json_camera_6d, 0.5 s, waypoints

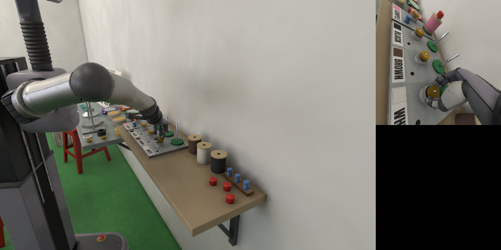R -120 57 969, 0 92 38, 39 -35 85, 24, tips 12 18 104, 20 55 105, 5 55 106, -8 34 55. Base. Camera 462, -1 -93 -38
{"arm": {"position": [-0.120, 0.057, 0.969], "rotation": [-0.923, -0.145, 0.358, 0.386, -0.354, 0.852], "gripper": 0.024, "thumb": [0.012, 0.018, 0.104], "index": [0.020, 0.055, 0.105], "middle": [0.005, 0.055, 0.106], "ring": [-0.008, 0.034, 0.055]}, "base": [0.000, 0.000, 0.000]}

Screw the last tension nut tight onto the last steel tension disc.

{"arm": {"position": [-0.121, 0.057, 0.969], "rotation": [-0.749, -0.248, 0.614, 0.662, -0.281, 0.695], "gripper": 0.005, "thumb": [0.014, 0.041, 0.097], "index": [0.018, 0.042, 0.102], "middle": [0.005, 0.044, 0.101], "ring": [-0.008, 0.034, 0.052]}, "base": [0.000, 0.000, 0.000]}
